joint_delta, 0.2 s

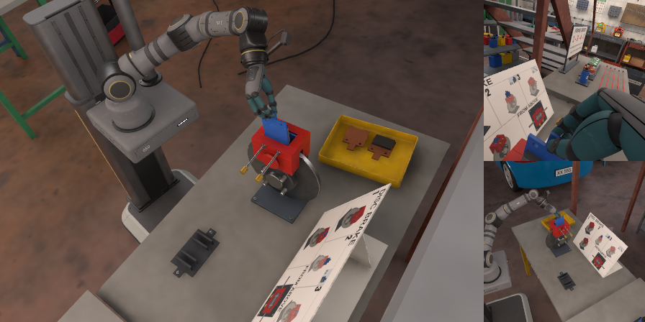R joints -70 71 -109 69 48 72 82, 594 142 362, 55 7 -83, 22 -97 6, 0, tips 13 32 104, 17 45 105, 4 45 105. Torso joints 539. Base. Camera 1064 -311 993, -51 37 -77, 69 71 -12

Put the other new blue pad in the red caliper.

R528500513461492524499499t501511496i500493497m500496498 B500500500
